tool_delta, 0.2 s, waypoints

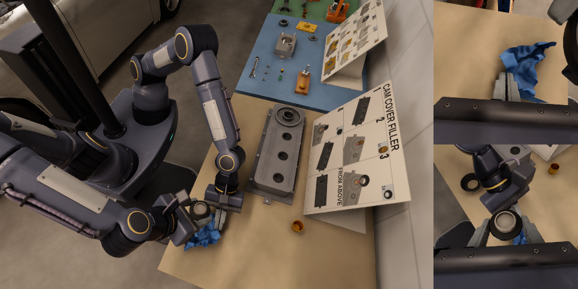R -47 592 188, 52 75 41, 62 -1 -78, 55. L 6 711 184, -15 79 -59, -97 1 25, 2. Base. Camera 739, 0 83 56, 100 0 0

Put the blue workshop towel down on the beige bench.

R500500500500500500490 L500499500500500499540 B500500500
